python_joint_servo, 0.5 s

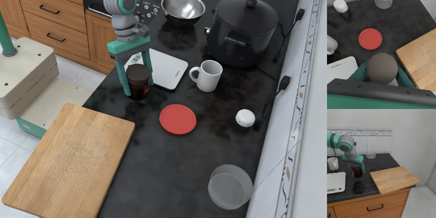R joints -38 88 107 137 129 73 -77, 494 -201 887, 36 -21 -91, -50 -87 0, 79. Camera 761 -801 1603, -17 60 -78, 91 40 11
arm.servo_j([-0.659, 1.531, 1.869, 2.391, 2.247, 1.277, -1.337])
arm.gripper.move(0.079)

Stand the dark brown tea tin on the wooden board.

arm.servo_j([-0.468, 1.517, 1.820, 2.335, 2.213, 1.338, -1.398])
arm.gripper.move(0.069)
